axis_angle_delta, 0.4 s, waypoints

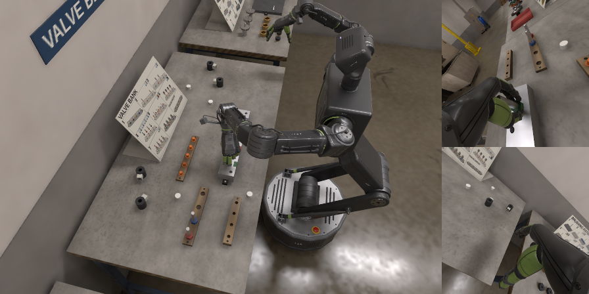R 335 -472 218, -1 0 -100, 100 0 -1, 96, tips 15 -12 123, 23 106 124, 6 106 125, -10 40 66, -21 39 60. L 453 253 75, 0 0 -100, 34 -94 0, 19, tips 15 -30 124, 24 -62 125, 6 -65 126, -10 -43 56, -22 -42 51. Base. Camera 281 1034 1212, 15 -59 -80, -97 -24 -1

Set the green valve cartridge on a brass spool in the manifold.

right thumb: 0.0 0.0 0.0; index: -0.1 0.0 0.0; middle: -0.1 0.0 0.0; ring: 0.0 0.0 0.0; little: 0.0 0.0 0.0
left position: 0.0 0.0 -0.7; gripper: 0.4; thumb: 0.1 -2.0 -0.7; index: -0.2 0.8 -0.2; middle: 0.0 1.3 -0.5; ring: 0.0 0.0 0.0; little: 0.0 0.0 0.0
base: 0.0 0.0 0.0
